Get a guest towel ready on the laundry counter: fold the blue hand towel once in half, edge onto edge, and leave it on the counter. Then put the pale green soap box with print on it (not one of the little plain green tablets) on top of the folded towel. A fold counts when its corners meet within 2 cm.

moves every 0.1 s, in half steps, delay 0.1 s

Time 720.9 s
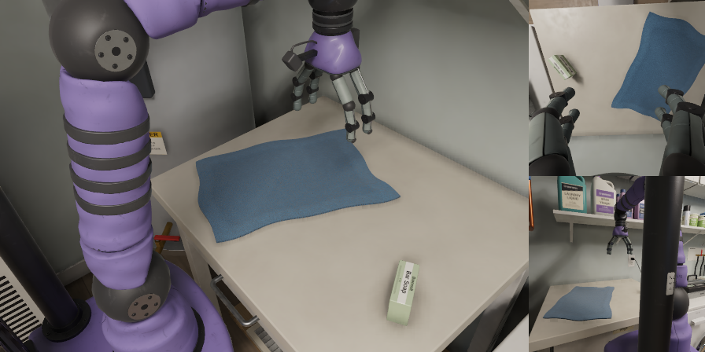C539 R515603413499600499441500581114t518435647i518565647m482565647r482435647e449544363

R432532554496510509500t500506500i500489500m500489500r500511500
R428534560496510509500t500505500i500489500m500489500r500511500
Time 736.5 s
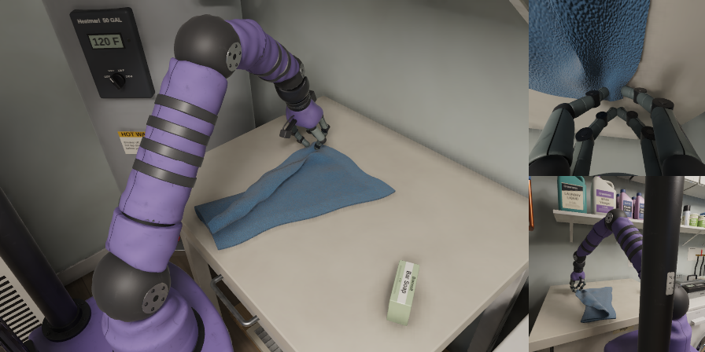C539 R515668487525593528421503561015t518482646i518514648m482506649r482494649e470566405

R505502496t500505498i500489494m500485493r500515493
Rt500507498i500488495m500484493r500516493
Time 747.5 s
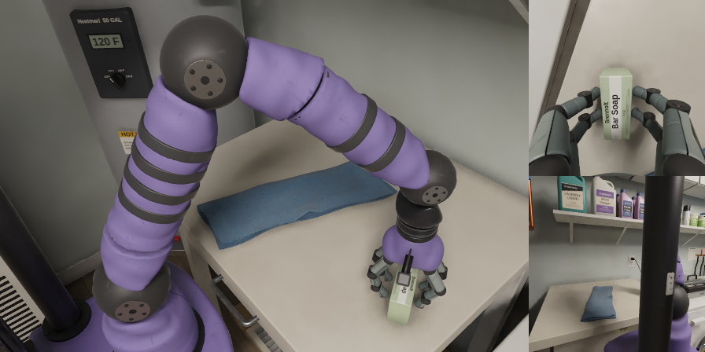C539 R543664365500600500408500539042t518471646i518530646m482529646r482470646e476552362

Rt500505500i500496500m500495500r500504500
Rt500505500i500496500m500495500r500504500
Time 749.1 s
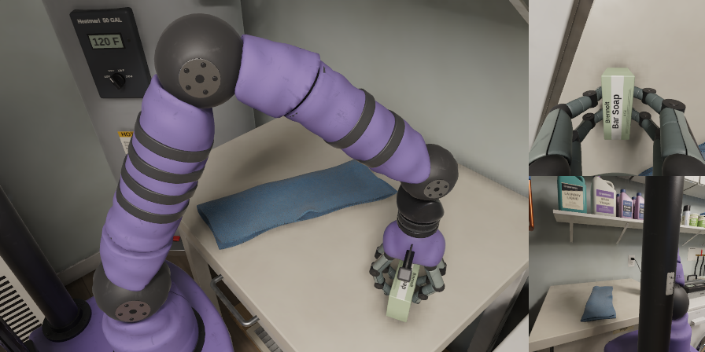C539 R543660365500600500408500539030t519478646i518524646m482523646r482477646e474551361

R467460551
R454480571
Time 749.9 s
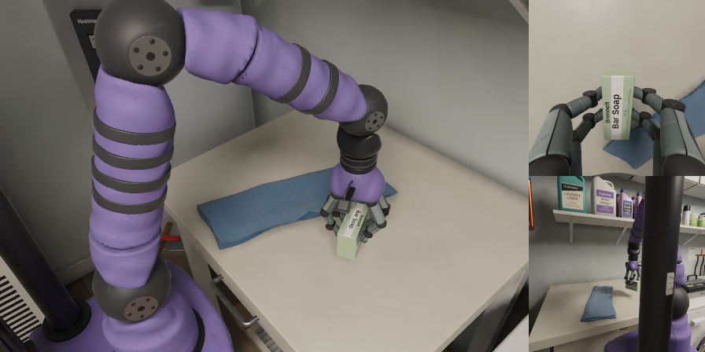C539 R524652394500600500408500539030t519478646i518524646m482523646r482477646e459546365

R447498584
R444498582
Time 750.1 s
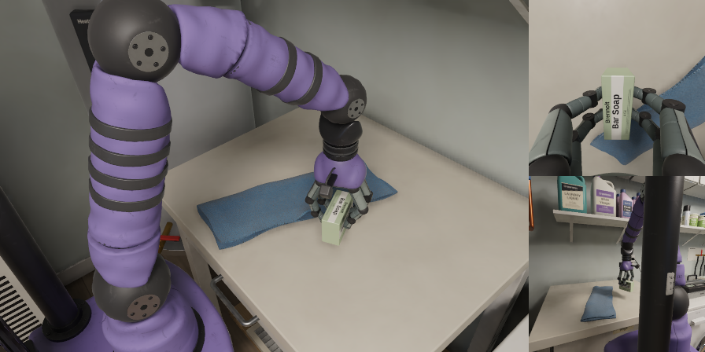C539 R518652403500600500408500539030t519478646i518524646m482523646r482477646e457546367

R445500584
R447500584e490504530
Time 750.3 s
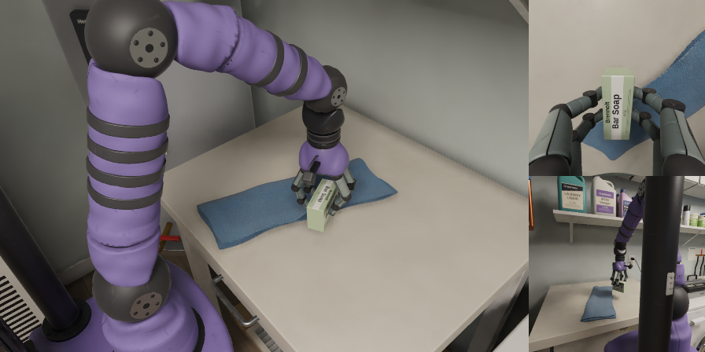C539 R511652413500600500408500539030t519478646i518524646m482523646r482477646e455546369

R451504578
R455512571
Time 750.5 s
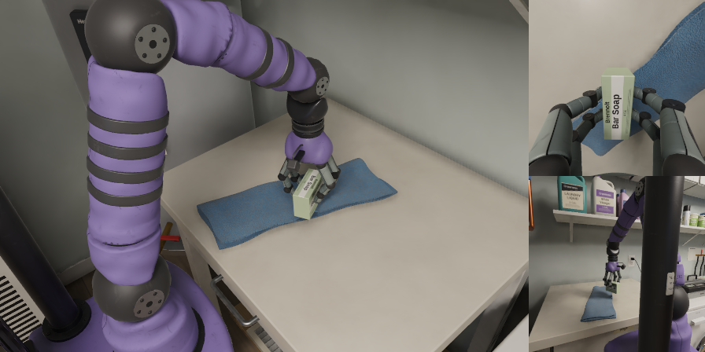C539 R504652424500600500408500539030t519478646i518524646m482523646r482477646e454547374

R468526548
R480538531
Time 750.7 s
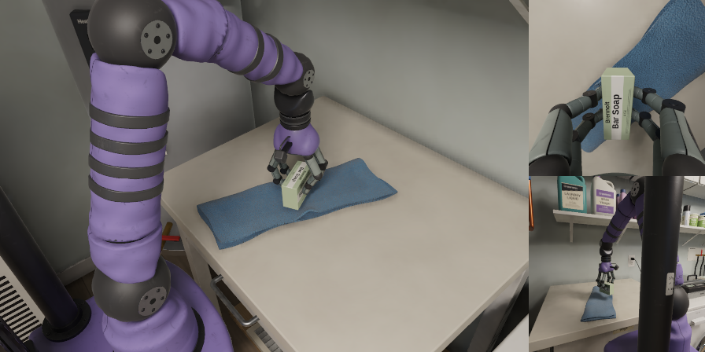C539 R500654430500600500408500539030t519478646i518524646m482523646r482477646e454547376

R491536513
R497528503
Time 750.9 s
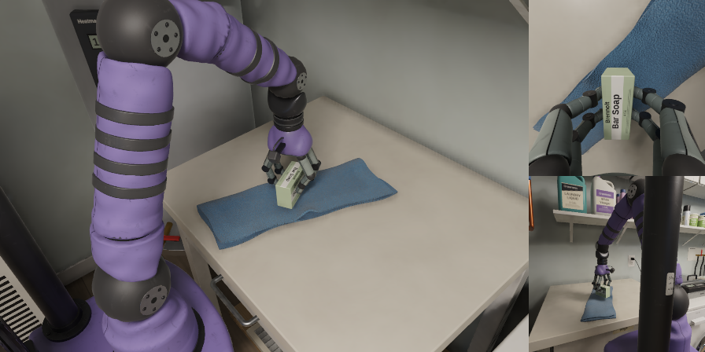C539 R497659434500600500408500539030t519478646i518524646m482523646r482477646e456549380

R499514498
hold
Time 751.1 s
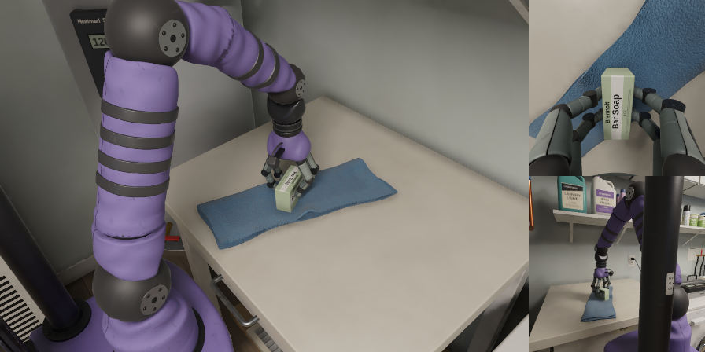C539 R497661434500600500408500539030t519478646i518524646m482523646r482477646e457549381

hold
R500500500t500506498i500490497m500490497r500509497
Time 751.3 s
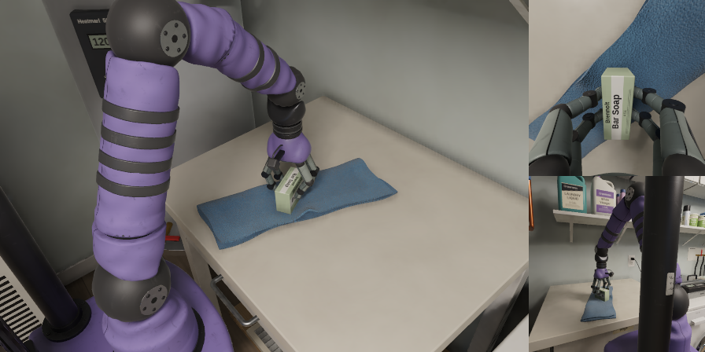C539 R497662434500600500408500539031t519478646i518525646m482523646r482476646e457549381

R500502500t500502499i500497499m500497499r500503499
Rt500499500i500501500m500501500r500499500
R500498500t500499500m500501500r500499500
Rt500498500i500502500m500502500r500498500
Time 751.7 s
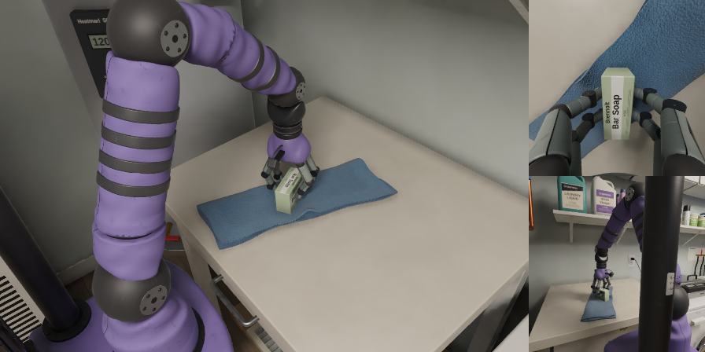C539 R497662434500600500408500539033t519477646i518526646m482524646r482475646e457549381

R500494500t500498500i500502500m500502500r500498500
R500480500t500494500i500506500m500506500r500495500
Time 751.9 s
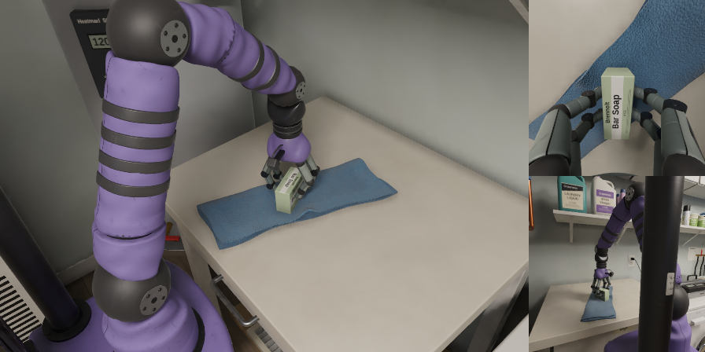C539 R497662434500600500408500539035t519476646i518527646m482525647r482474646e457549381

R500462500t500489500i500511500m500511500r500489500
R499440498t500484500i500515500m500515500r500484500
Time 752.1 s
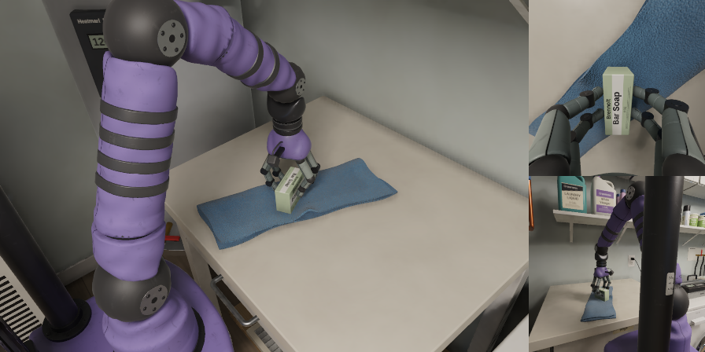C539 R497659434500600500408500539041t519472646i518529646m482528647r482472646e456549380

R499424496t500484500i500515500m500515500r500484500
R488412487i500509500m500511500r500490500
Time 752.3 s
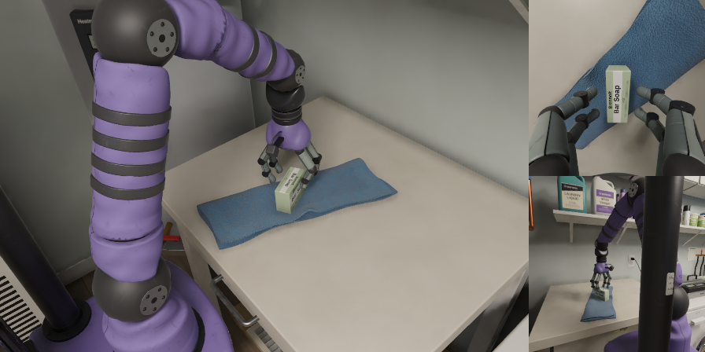C539 R497651434500600500408500539060t519462647i518539646m482537647r482462646e454548377

R478408475t500495500
R468418461
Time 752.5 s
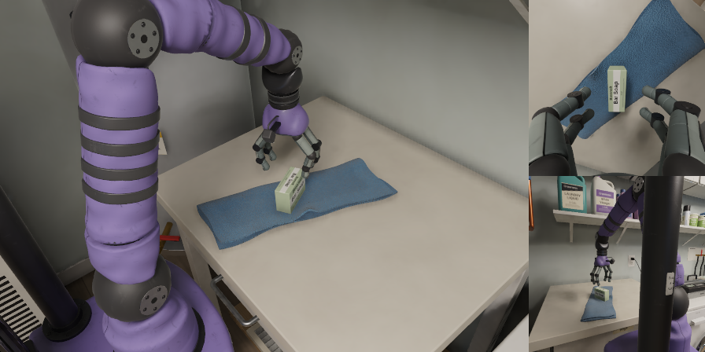C539 R496641432500600500408500539073t519455646i518544646m482544647r482456646e450546373

R465434456i500501500
R468452461
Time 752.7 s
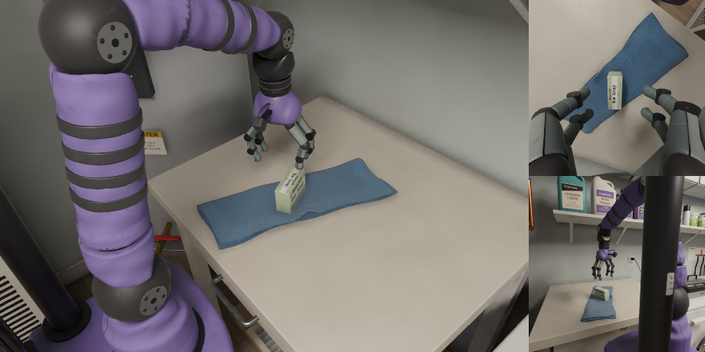C539 R492633427500600500408500539074t519455647i518545646m482545647r482455646e445544366

R477468471
R490484486
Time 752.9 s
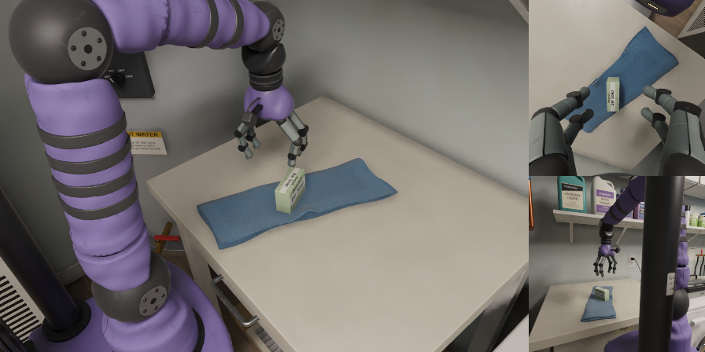C539 R489628423500600500408500539074t519455647i518545646m482545647r482455646e440542361

R497494497
hold
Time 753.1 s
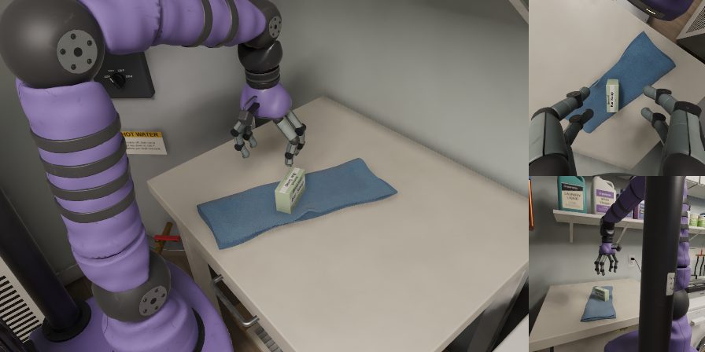C539 R488627422500600500408500539074t519455647i518545646m482545647r482455646e438542359

hold
hold
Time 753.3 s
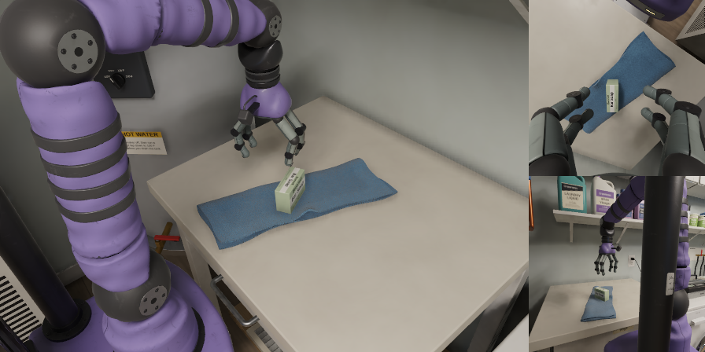C539 R488627422500600500408500539074t519455647i518545646m482545647r482455646e438542359

hold
hold
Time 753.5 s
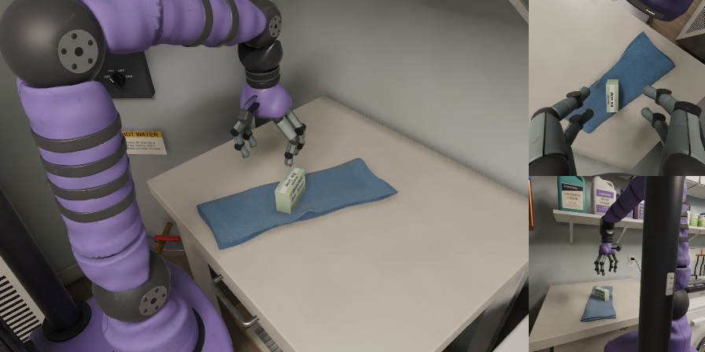C539 R488627422500600500408500539074t519455647i518545646m482545647r482455646e439542359

hold
hold
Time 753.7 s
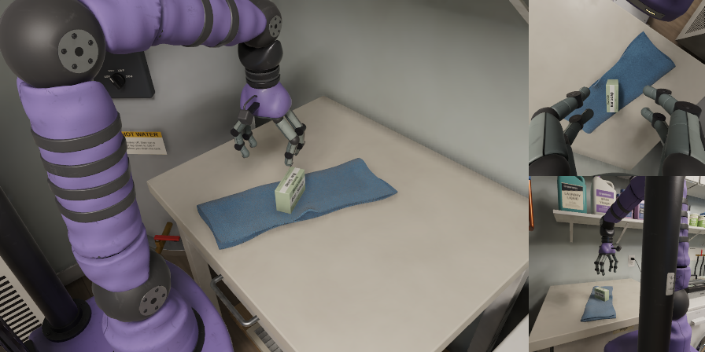C539 R488627422500600500408500539074t519455647i518545646m482545647r482455646e439542359

hold
hold
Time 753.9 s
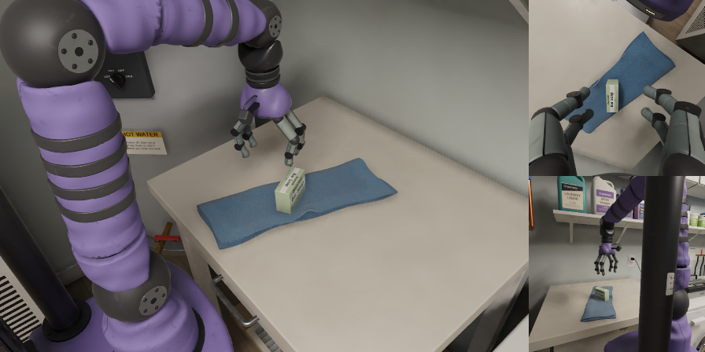C539 R488627422500600500408500539074t519455647i518545646m482545647r482455646e439542359

done
